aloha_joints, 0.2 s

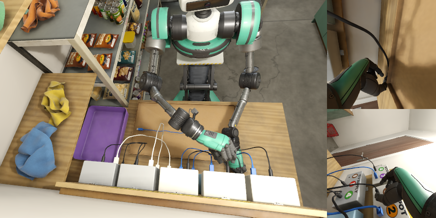R joints 74 9 -40 69 74 -48 -61, 672 82 381, 67 36 -65, -2 88 47, 16, tips 15 25 125, 15 69 125, 7 43 74, -10 40 66, -22 39 60. L joints 34 14 -31 73 -21 -55 4, 657 227 19, 31 64 -71, -93 36 -9, 9, tips 15 -30 124, 16 -65 126, 6 -44 74, -10 -40 66, -21 -39 60. Torso joints 297. Base. Camera 770 -41 1034, -40 -16 -90, -9 99 -14
[0.601, 0.240, -0.545, 1.277, -0.374, -0.956, 0.070, 0.10, 0.015, -0.030, 0.124, 0.016, -0.065, 0.126, 0.006, -0.044, 0.074, -0.010, -0.040, 0.066, -0.021, -0.039, 0.060, 1.287, 0.158, -0.696, 1.196, 1.293, -0.843, -1.061, 0.16, 0.015, 0.025, 0.125, 0.015, 0.069, 0.125, 0.007, 0.043, 0.074, -0.010, 0.040, 0.066, -0.022, 0.039, 0.060, 0.297, 0.000, 0.000, 0.000]

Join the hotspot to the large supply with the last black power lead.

[0.600, 0.236, -0.547, 1.258, -0.384, -0.940, 0.082, 0.10, 0.015, -0.030, 0.124, 0.015, -0.066, 0.125, 0.006, -0.044, 0.074, -0.010, -0.040, 0.066, -0.021, -0.039, 0.060, 1.287, 0.158, -0.696, 1.196, 1.293, -0.842, -1.062, 0.16, 0.016, 0.026, 0.125, 0.015, 0.069, 0.125, 0.007, 0.043, 0.073, -0.010, 0.040, 0.066, -0.021, 0.039, 0.059, 0.297, 0.000, 0.000, 0.000]
